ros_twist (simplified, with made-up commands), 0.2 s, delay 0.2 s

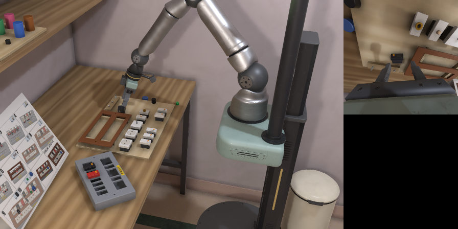R 591 -60 74, 31 11 -94, -33 94 0, 55. Base. Camera 23 1431 996, 19 -83 -53, -97 -24 2

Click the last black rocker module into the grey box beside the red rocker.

twist: {linear: {x: 0.000, y: 0.000, z: 0.000}, angular: {x: 0.00, y: 0.00, z: 0.00}}
gripper: {position: 0.055}
cmd_vel: {linear: {x: 0.000, y: 0.000}, angular: {z: 0.00}}
